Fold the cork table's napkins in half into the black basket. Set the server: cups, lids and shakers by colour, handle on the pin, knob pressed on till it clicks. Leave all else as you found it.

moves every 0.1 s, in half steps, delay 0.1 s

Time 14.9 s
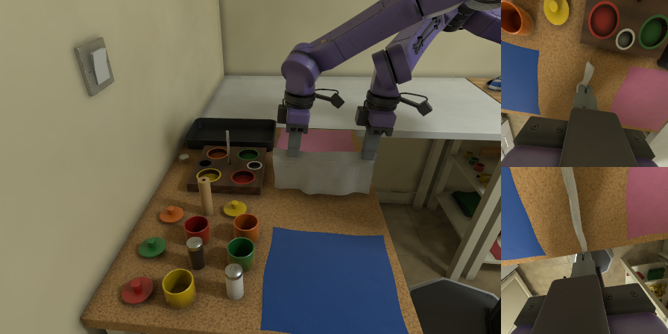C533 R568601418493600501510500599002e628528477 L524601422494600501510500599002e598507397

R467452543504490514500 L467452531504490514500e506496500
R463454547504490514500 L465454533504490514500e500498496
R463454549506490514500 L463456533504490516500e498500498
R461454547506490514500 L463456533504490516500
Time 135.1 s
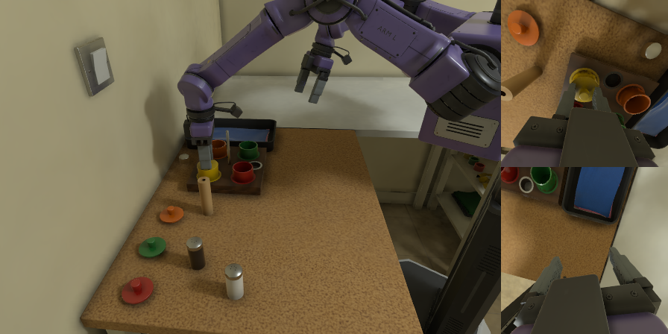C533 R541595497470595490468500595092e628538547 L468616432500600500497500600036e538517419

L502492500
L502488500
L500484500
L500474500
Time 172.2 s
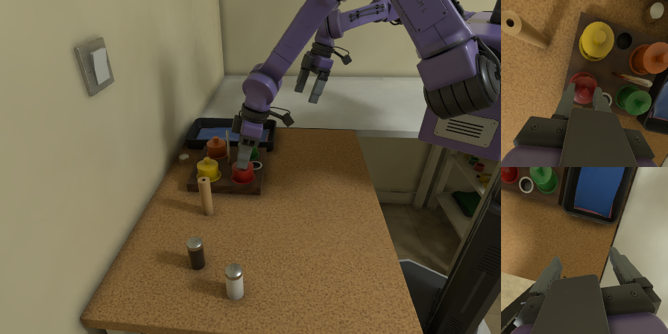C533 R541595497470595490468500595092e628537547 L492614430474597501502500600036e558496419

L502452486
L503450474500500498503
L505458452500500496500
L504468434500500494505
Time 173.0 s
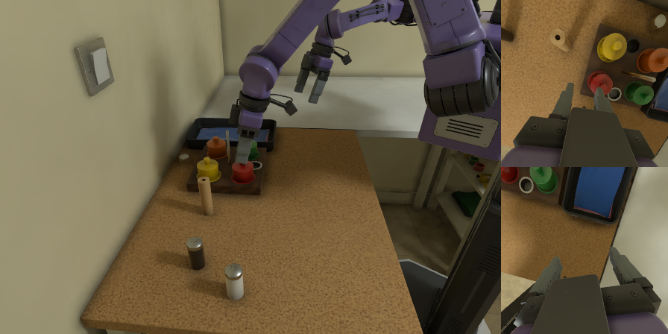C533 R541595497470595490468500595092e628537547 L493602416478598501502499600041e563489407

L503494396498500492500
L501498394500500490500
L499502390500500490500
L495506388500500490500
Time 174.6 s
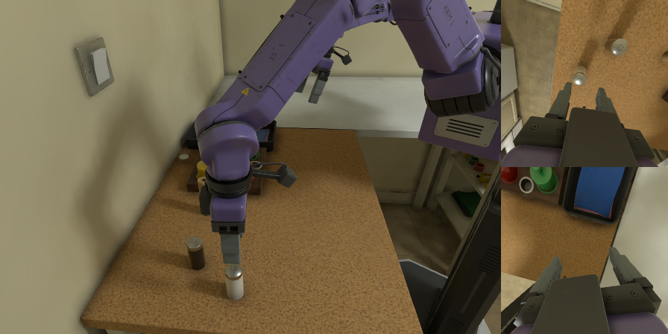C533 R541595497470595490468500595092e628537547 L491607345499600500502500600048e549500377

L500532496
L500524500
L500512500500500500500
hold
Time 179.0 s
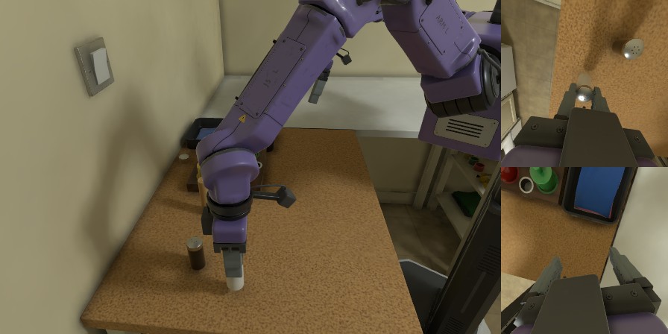C533 R541595497470595490468500595092e628537547 L492612347500600500502500600031e547502377

L526460575
L533468591
L537472601
L539474605
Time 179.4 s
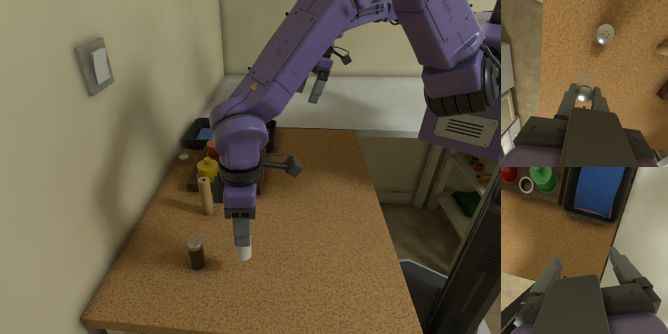C533 R541595497470595490468500595092e628537547 L496607358499600500502500600031e552496384

L539476607
L537476607
L537476607
L535478607500502498500
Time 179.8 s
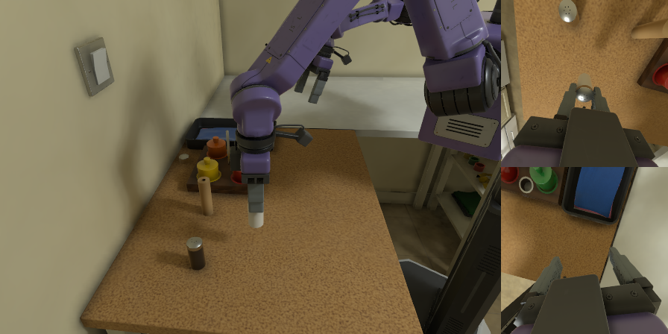C533 R541595497470595490468500595092e628537547 L503602378499600500502500600031e561489397

L531480609
L527482611502504500500
L523484613502506500500
L521486613502508500500
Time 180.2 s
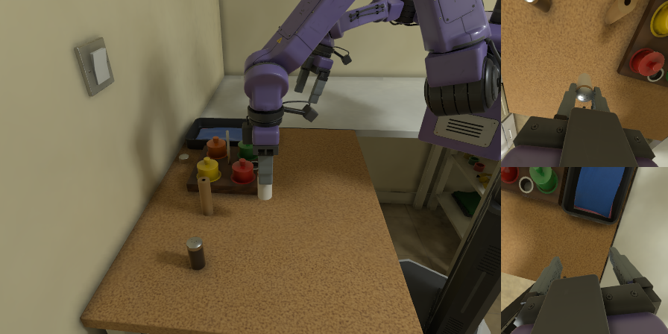C533 R541595497470595490468500595092e628537547 L507600394500600499503501600031e566487405

L519488613500508500500e534500555
L517490614502508500500e532504553
L515490614e527506551
L509490610502506498500e519508543
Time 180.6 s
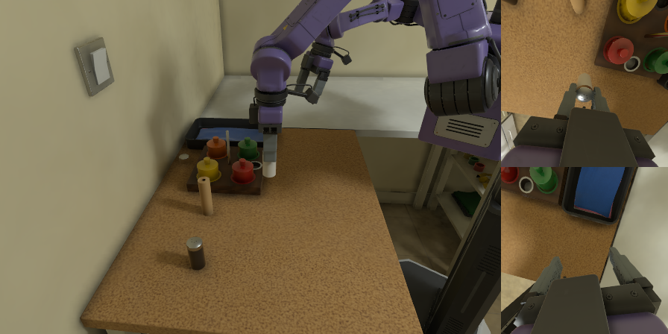C533 R541595497470595490468500595092e628537547 L510598416499600500508500600031e574487416

L501492604
L489496592500504500500
L476500585502504500500
L466504575
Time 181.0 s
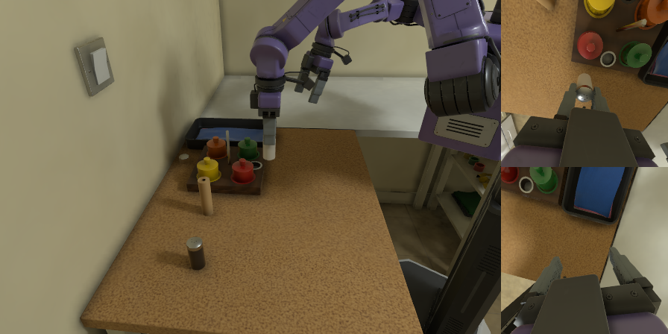C533 R541595497470595490468500595092e628537547 L509597432500600499510501599031e574489423

L462508567
L464516555
L467524545
L475532531
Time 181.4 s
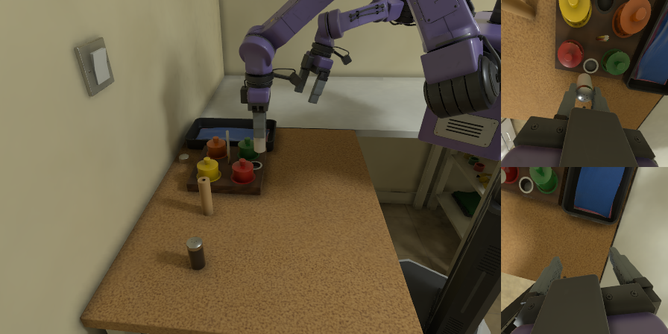C533 R541595497470595490468500595092e628537547 L503599442500600500511500599031e568494427

L481536519
L488540508
L492540504
L498536502
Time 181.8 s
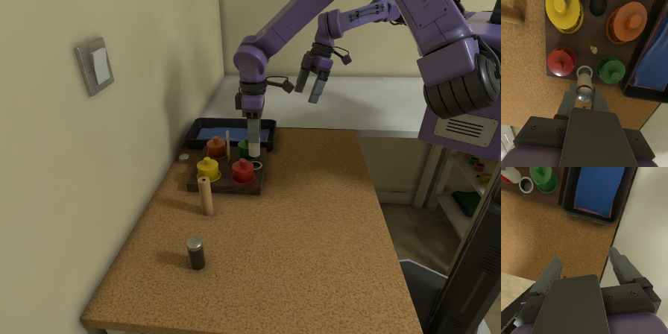C533 R541595497470595490468500595092e628537547 L500606444500600500511500599031e564498429

L498530500
L500524500
L500516500
hold
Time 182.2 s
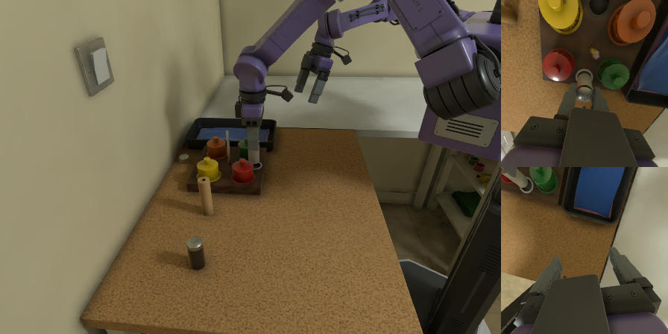C533 R541595497470595490468500595092e628537547 L500610444500600500511500599031e561499430

hold
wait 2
L502502498
L502504498
L502508498
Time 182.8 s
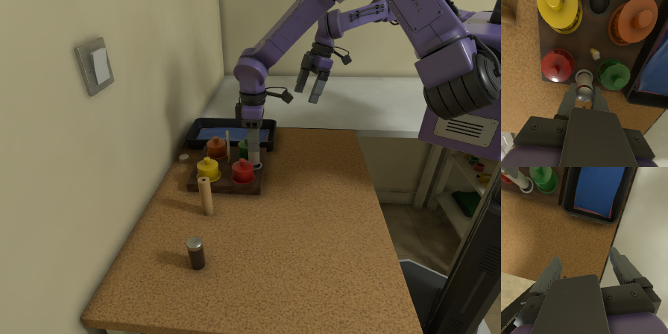C533 R541595497470595490468500595092e628537547 L500611444500600500511500599031e561500430

L502512500
L502514500
L502516500
L500518500
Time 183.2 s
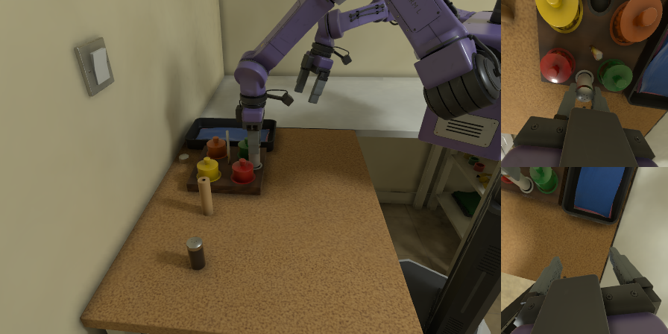C533 R541595497470595490468500595092e628537547 L500613444500600500511500599031e560501430

L500518500
L500516500
L500512500
hold
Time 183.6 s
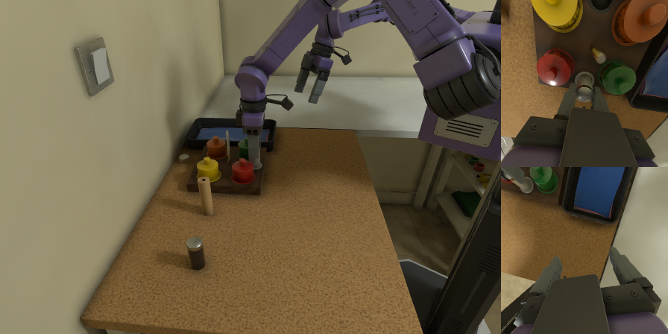C533 R541595497470595490468500595092e628537547 L500616444500600500511500599031e559502431

hold
hold
hold
L500500500498500500512
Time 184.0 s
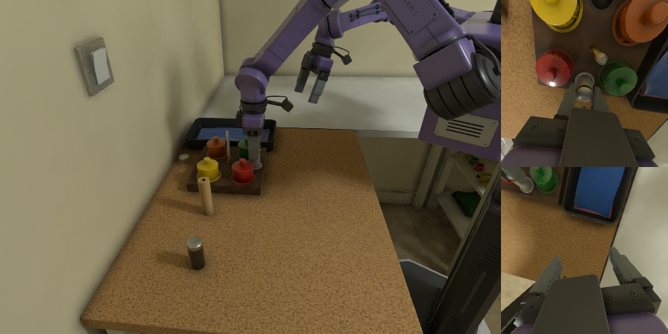C533 R541595497470595490468500595092e628537547 L500616444500600500511500599031e558502431

hold
L500498500
L500494500
L500490500
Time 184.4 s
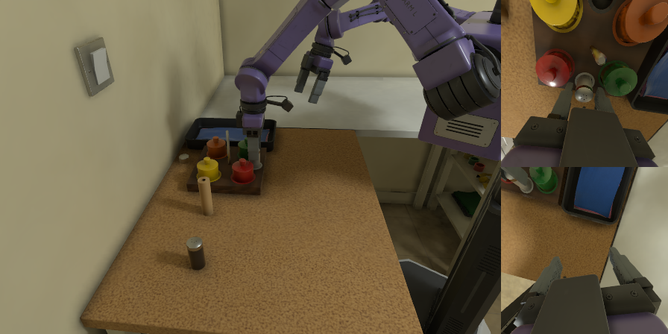C533 R541595497470595490468500595092e628537547 L500616444500600500511500599043e559502431

L500484500
L502472500
L502462498
L500452488e524478489
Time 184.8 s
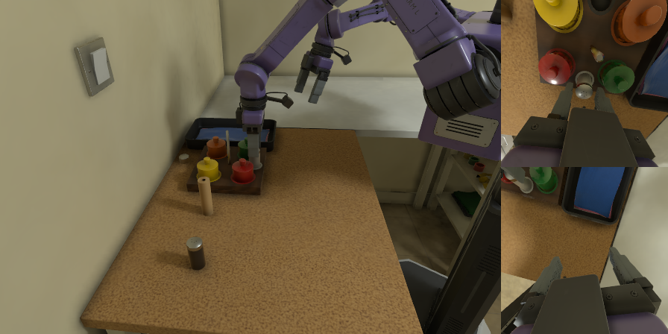C533 R541595497470595490468500595092e628537547 L500612444500600500511500599043e561500431

L497448476e522476483
L493452456e515476476
L490458440500500500503e509476466
L488468424e501478460
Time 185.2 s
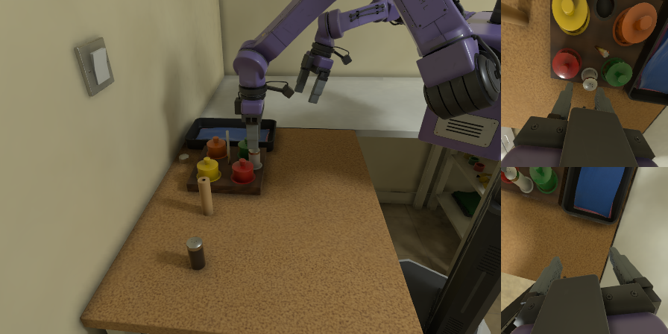C533 R541595497470595490468500595092e628537547 L500604438500600500511500599046e564496427

L486472414e497480456
L481478408e491484456
L477482405e485488454
L473490403e477494455
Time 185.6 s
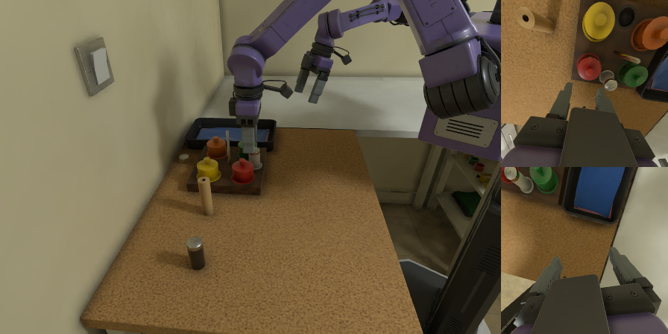C533 R541595497470595490468500595092e628537547 L497600426500600500511500599046e563493421

L469496399e473498453
L463500399e467504451
L461500397e465508451
L459502397
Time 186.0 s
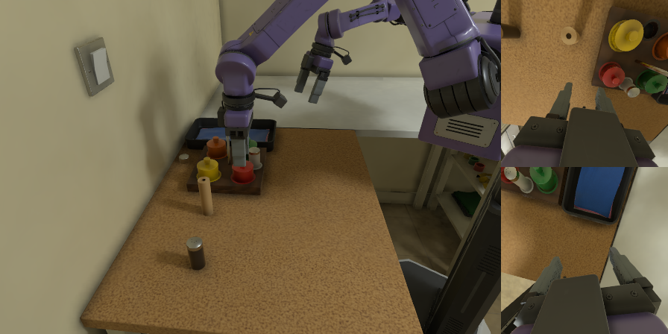C533 R541595497470595490468500595092e628537547 L491600406500600500511500599046e558493411

L461502397
L459502397
L459502397
L459504399
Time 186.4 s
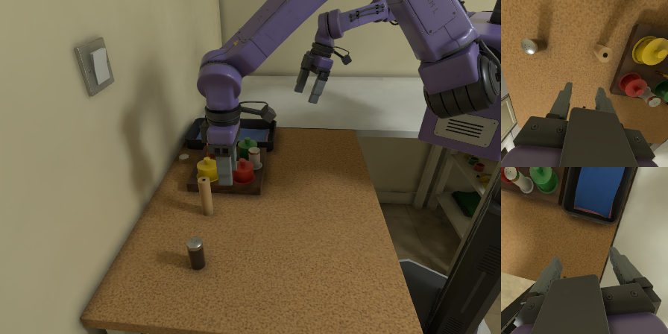C533 R541595497470595490468500595092e628537547 L484600389500600500511500599046e552496401

L459508401
L457512405
L455514411
L456520419
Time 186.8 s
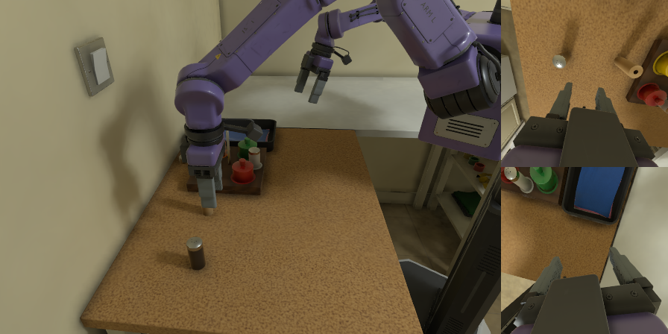C533 R541595497470595490468500595092e628537547 L478601375500600500511500599046e547499394

L460524429
L466532443
L475536459
L485540474
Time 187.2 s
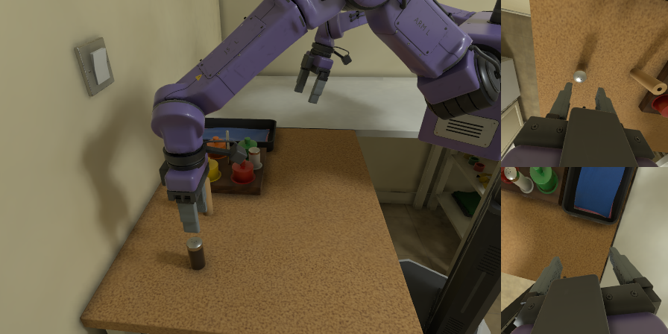C533 R541595497470595490468500595092e628537547 L472606362500600500511500599046e540508385

L492538488
L498530496
L500522500
hold
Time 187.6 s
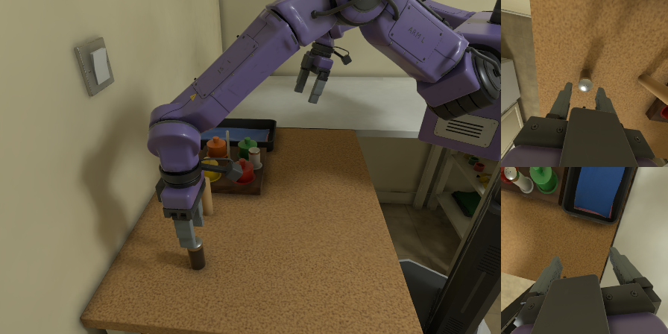C533 R541595497470595490468500595092e628537547 L471612361500600500511500599046e537511384

hold
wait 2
L500504500
L500508502
L500518502
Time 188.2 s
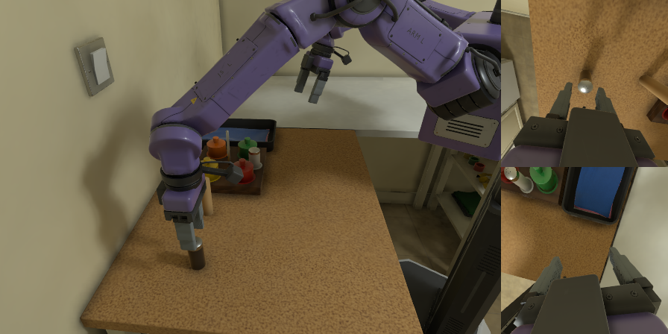C533 R541595497470595490468500595092e628537547 L471613361500600500511500599046e537512384

L500524502
L500530500
L502530500
L502526500
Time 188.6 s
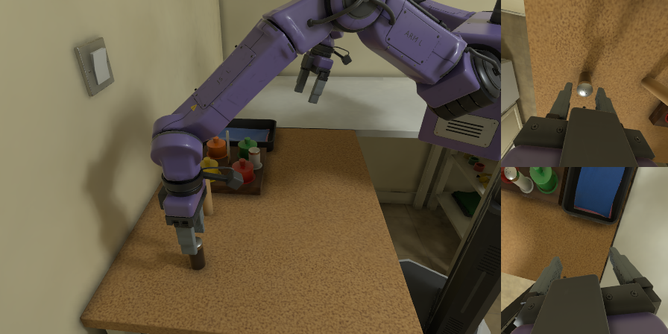C533 R541595497470595490468500595092e628537547 L471617361500600500511500599046e535514384

L502518502
L500510502
hold
hold
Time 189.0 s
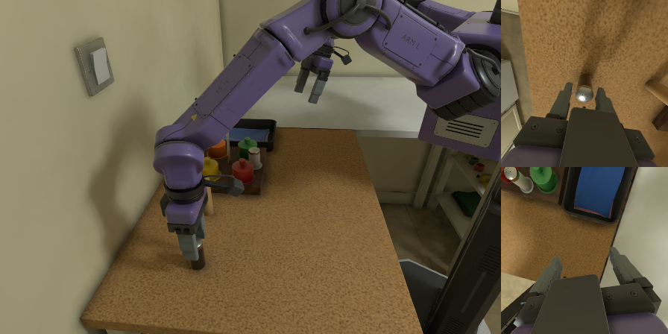C533 R541595497470595490468500595092e628537547 L471620361500600500511500599046e535515384

hold
L500500500500500500497
hold
L500498500500500500497
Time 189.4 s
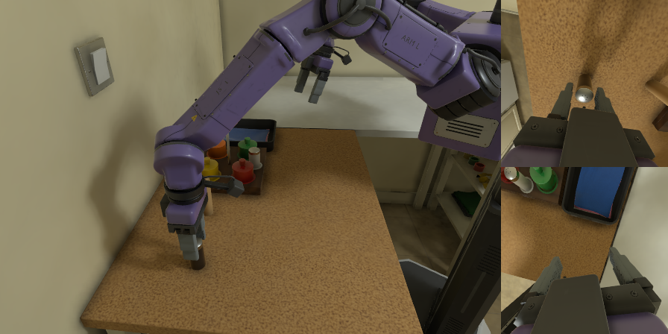C533 R541595497470595490468500595092e628537547 L471620361500600500511500599043e535516384

hold
L502498500500500500497
hold
L500500500500500500497
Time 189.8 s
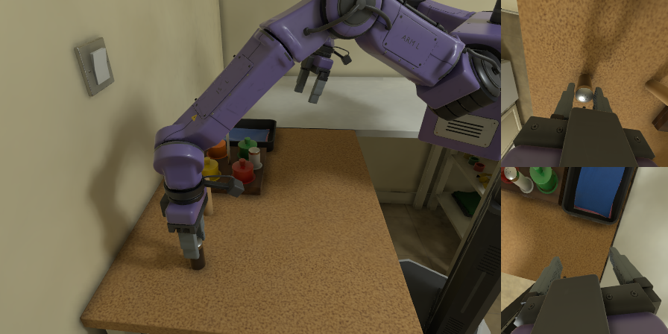C533 R541595497470595490468500595092e628537547 L471620361500600500511500599038e535515384

L500500500
L500500500500500500497
hold
L500500500500500500497
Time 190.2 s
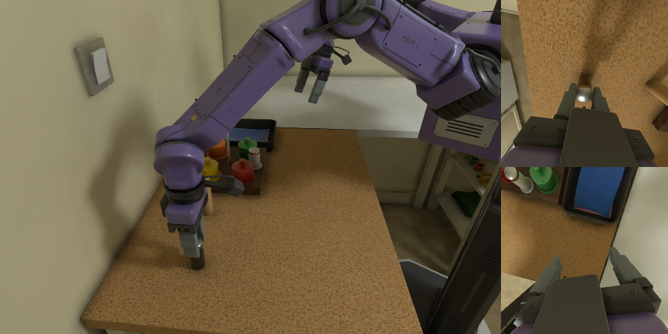C533 R541595497470595490468500595092e628537547 L471620361500600500511500599031e535515384

hold
hold
L500500500500500500497
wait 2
L500494500
L500486500
L500470500
L500456500
L500442504
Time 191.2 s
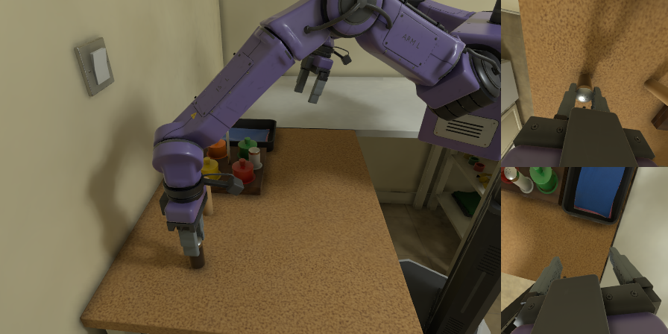C533 R541595497470595490468500595092e628537547 L471618361500600500511500599031e536513384

L498436512
L493434526e517472524
L489436544
L482438565
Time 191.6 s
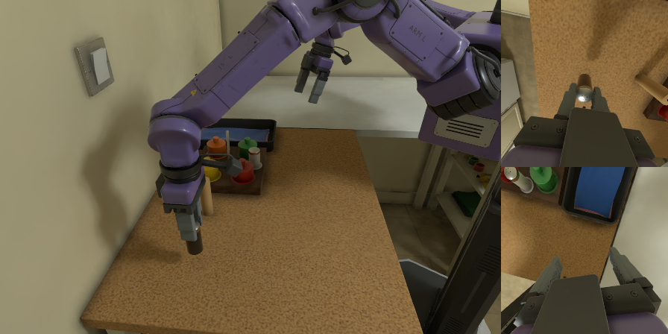C533 R541595497470595490468500595092e628537547 L470607363500600500511500599031e539509387

L478442583
L477444593
L477446597
L479452601
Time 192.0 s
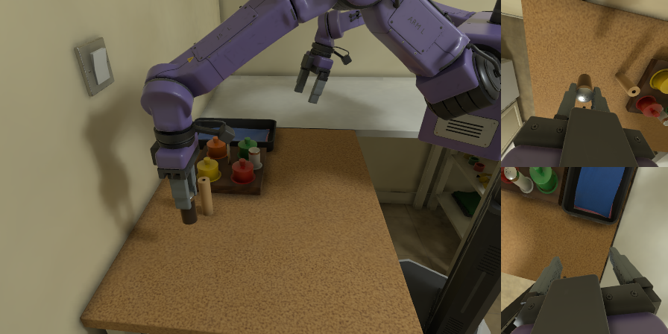C533 R541595497470595490468500595092e628537547 L466598377500600500511500599031e540506394

L479458603
L485470606502502500500
L489480608
L493490612502504500500
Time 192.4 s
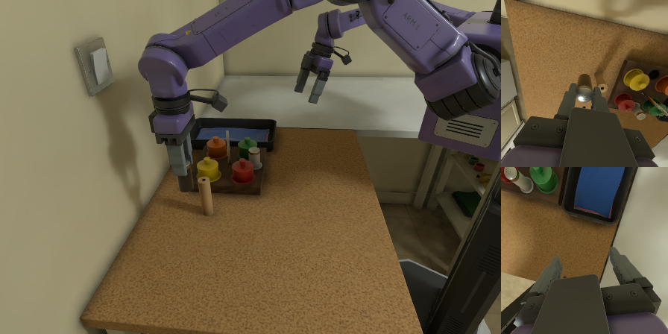C533 R541595497470595490468500595092e628537547 L463591394500600500511500599031e541506402

L497498614500504500500
L499502616500504500500
L499502616500504500500
L499502614
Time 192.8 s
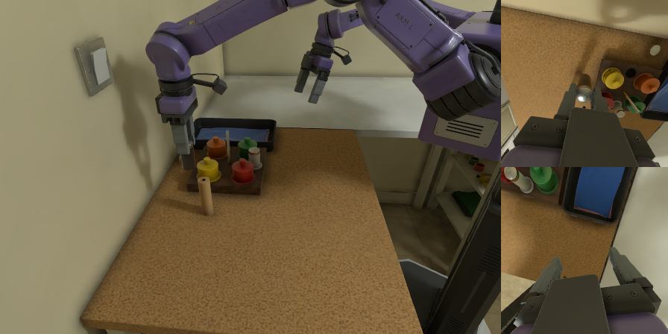C533 R541595497470595490468500595092e628537547 L462591413500600500513500599031e541508411

L499504612500504500500
L501508606
L505512600
L509520590502502500500
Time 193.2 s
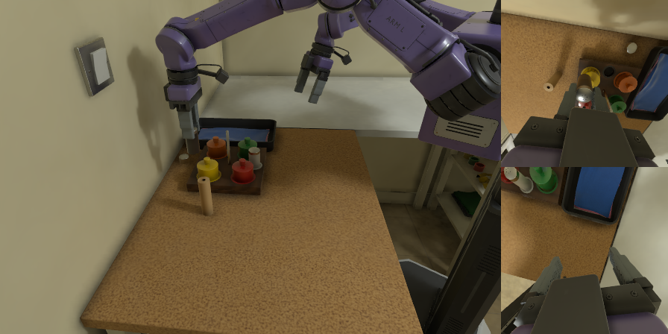C533 R541595497470595490468500595092e628537547 L461592432500600499515501599031e541512419

L510526580
L510532562
L509536548e501524532
L507540528
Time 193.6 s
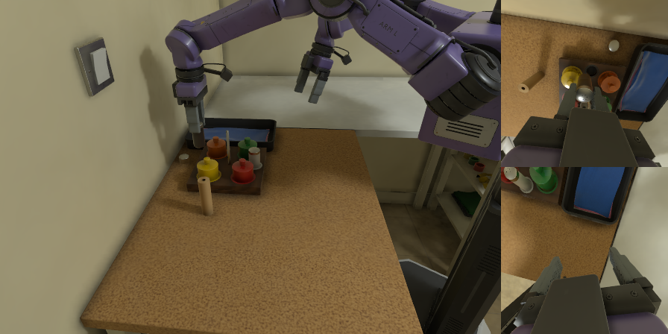C533 R541595497470595490468500595092e628537547 L463596445500600500516500599031e540517424

L504542516
L502546506
L500546502
L500544500
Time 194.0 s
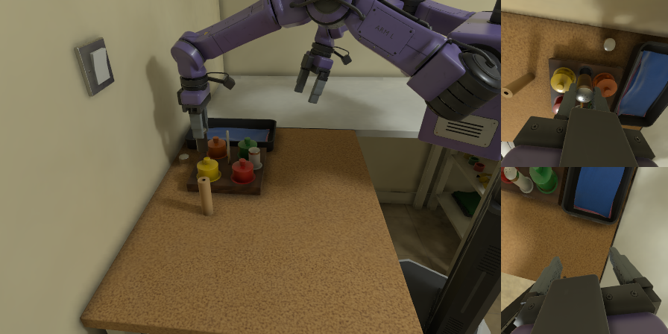C533 R541595497470595490468500595092e628537547 L464603448500600500516500599031e539520427

L500538500
L500528500
L502520500
L500510500
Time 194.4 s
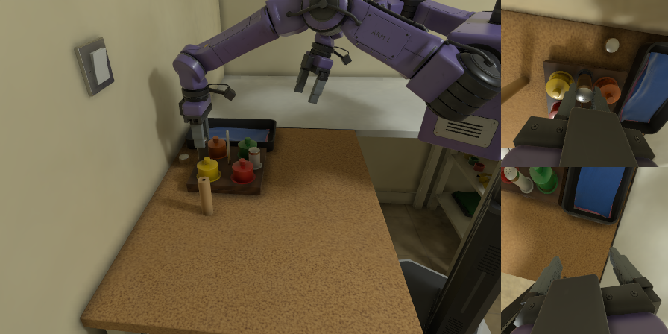C533 R541595497470595490468500595092e628537547 L463610448500600500516500599031e538523427

hold
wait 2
L502500500
L502502500
L502506502
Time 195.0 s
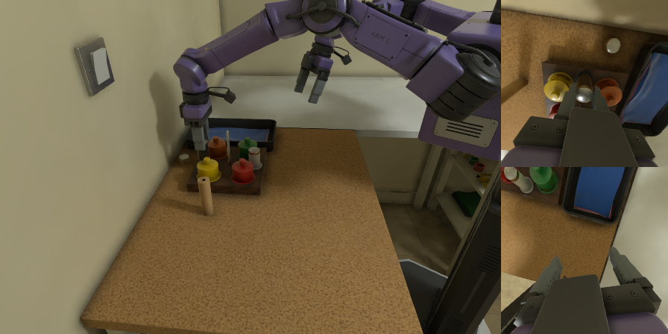C533 R541595497470595490468500595092e628537547 L463611448500600500516500599031e538523427

L502510502
L500516502
L500518502
L500518500
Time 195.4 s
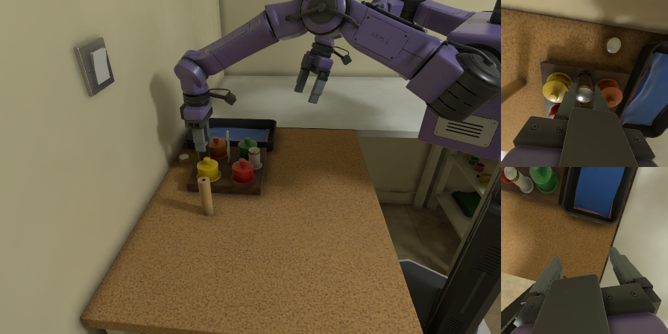C533 R541595497470595490468500595092e628537547 L464612448500600500516500599031e538524427

L500518500
L500514500
L502512500
hold
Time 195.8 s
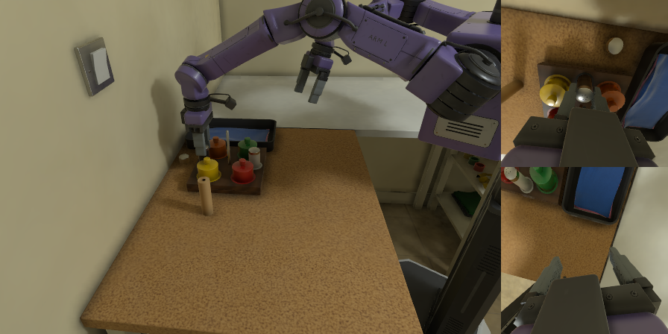C533 R541595497470595490468500595092e628537547 L464616448500600500516500599031e537526428

hold
L500502500
hold
hold
hold
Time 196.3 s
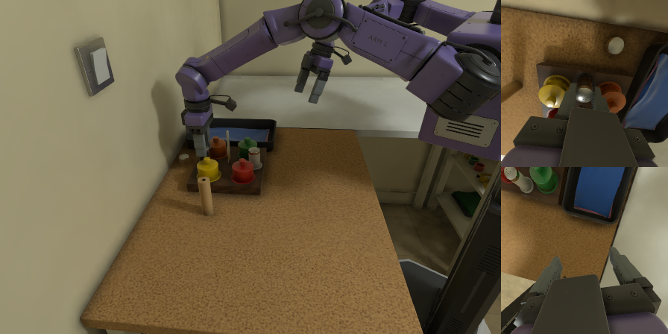C533 R541595497470595490468500595092e628537547 L464616448500600500516500599031e537526428

L500500500500500500512
L500498500
hold
L500494500
